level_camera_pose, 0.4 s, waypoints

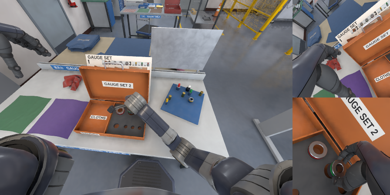R -93 537 332, 0 100 0, -32 0 95, 36, tips 15 20 124, 24 72 125, 6 72 125, -10 43 56, -22 41 51. L -366 192 293, 0 100 0, -9 0 -100, 96, tips 15 12 123, 21 -106 124, 4 -106 125, -13 -107 122, -28 -104 102. Base. Head 5 52. Camera 606, 0 79 61, 100 0 0
R477634333500600500468500595036t500500500i500500500m500500500r500500500l500500500 L409548323500600500491500400096t500500500i500500500m500500500r500500500l500500500 B500500500 E500500

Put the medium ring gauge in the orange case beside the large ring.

R477637333499600500468500595022t501521495i499488498m500491497
